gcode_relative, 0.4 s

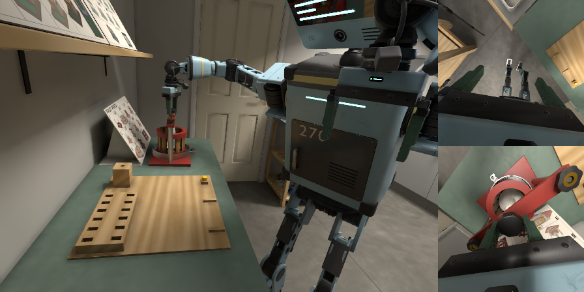R 212 -733 247, -1 1 -100, 87 49 -1, 49. L 402 159 384, 0 0 -100, 0 -100 0, 110. Base. Camera 852 258 494, -67 -66 -34, -72 69 8

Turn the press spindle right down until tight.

T1 G91 G1 X0.0 Y0.0 Z0.0 A-0.2 B-0.1 C-17.7 S38.6
